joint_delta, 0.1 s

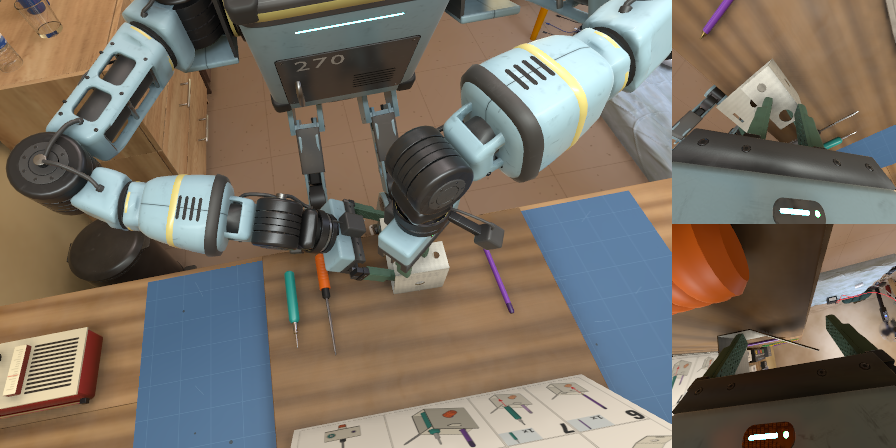R joints 111 40 -104 115 -82 25 -29, 428 3 39, 0 80 -60, -100 0 0, 110. L joints 138 14 -109 93 -73 75 -67, 502 27 117, 0 0 -100, 63 -78 0, 33. Torso joints 356. Base. Camera 757 -80 665, -53 0 -85, 16 98 -9

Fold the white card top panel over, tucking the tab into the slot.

R497497500493513509497500 L494499497501495494503499 B500500500
